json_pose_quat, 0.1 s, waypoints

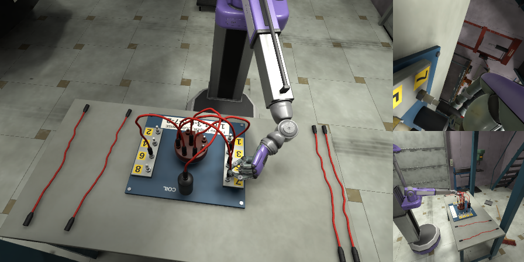R 857 1 96, 10 -93 -35, 99 12 -2, 6, tips 15 38 121, 24 61 123, 5 59 122, -8 29 65, -17 31 57. Base. Camera 1218 -94 823, -57 -5 -82, -13 99 2
{"arm": {"position": [0.857, 0.001, 0.096], "rotation": [0.422, 0.543, 0.616, -0.384], "gripper": 0.006, "thumb": [0.015, 0.038, 0.121], "index": [0.024, 0.061, 0.123], "middle": [0.005, 0.059, 0.122], "ring": [-0.008, 0.029, 0.065], "little": [-0.017, 0.031, 0.057]}, "base": [0.000, 0.000, 0.000]}

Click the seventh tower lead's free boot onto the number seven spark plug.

{"arm": {"position": [0.858, 0.002, 0.088], "rotation": [0.419, 0.547, 0.619, -0.378], "gripper": 0.000, "thumb": [0.026, 0.088, 0.077], "index": [0.018, 0.030, 0.108], "middle": [0.004, 0.029, 0.102], "ring": [-0.008, 0.029, 0.063], "little": [-0.016, 0.031, 0.058]}}
